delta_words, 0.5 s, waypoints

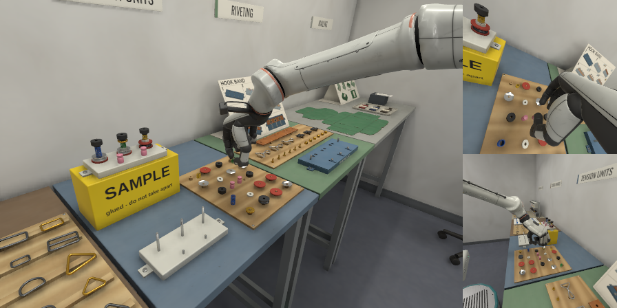R 27 352 700, 0 100 0, -38 0 92, 11, tips 24 43 155, 25 90 156, 9 61 105, -14 57 94, -30 55 84. Camera 441, 2 42 91, 100 -5 0

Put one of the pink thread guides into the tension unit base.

R down 63 near 4 tipaway 0t500500500i500500500m500500500r500500501l500500500
